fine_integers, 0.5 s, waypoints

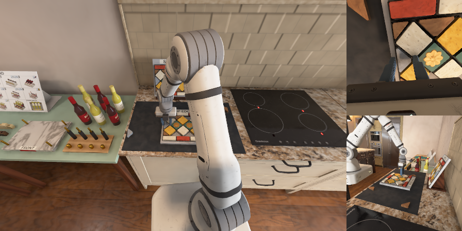R 518 142 952, 0 1 -100, -11 -99 -1, 34. Base. Camera 2 144 1603, 66 -5 -75, -8 -100 0
51778,14197,95223,-31278,1761,-31,3410,0,0,0

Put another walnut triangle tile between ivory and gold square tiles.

53476,15046,97171,-31275,1758,-50,3583,-2,0,0
